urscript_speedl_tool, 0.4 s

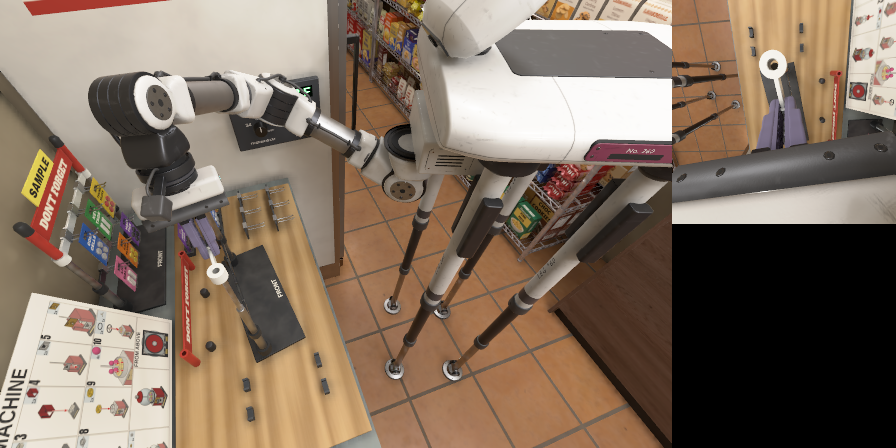R -207 405 278, 12 97 -23, -89 0 -47, 4. Base. Camera 1683, -1 78 63, 100 1 0

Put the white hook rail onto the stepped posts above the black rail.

speedl(in_tool([-0.006, -0.004, 0.020, -0.01, -0.02, 0.00]), a=5)
rq_move(254)
set_base([0.000, 0.000, 0.000])
